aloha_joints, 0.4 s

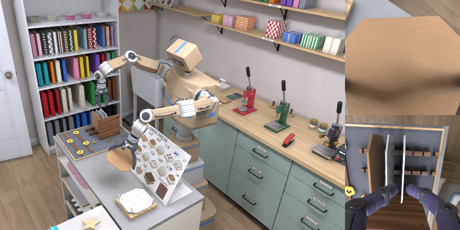R joints 118 15 -136 56 -73 42 -62, 509 -309 1059, 0 0 -100, -99 -16 0, 10, tips 0 -13 146, 0 13 147. L joints 113 33 -126 73 -46 18 -94, 582 288 1026, 37 -22 -90, 54 -74 40, 126, tips 0 83 141, 0 -83 141. Torso joints 546. Base. Camera 1003 1562 2031, -44 -76 -48, -88 47 5
[1.964, 0.570, -2.195, 1.276, -0.796, 0.319, -1.636, 1.00, 0.000, 0.083, 0.141, 0.000, -0.083, 0.141, 2.057, 0.262, -2.370, 0.983, -1.268, 0.738, -1.080, 0.08, 0.000, -0.013, 0.146, 0.000, 0.013, 0.147, 0.546, 0.000, 0.000, 0.000]

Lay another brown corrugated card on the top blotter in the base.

[1.878, 0.611, -2.188, 1.094, -0.873, 0.315, -2.063, 1.00, 0.000, 0.078, 0.143, 0.000, -0.075, 0.145, 2.058, 0.263, -2.369, 0.985, -1.268, 0.737, -1.080, 0.08, 0.000, -0.013, 0.146, 0.000, 0.013, 0.146, 0.546, 0.000, 0.000, 0.000]
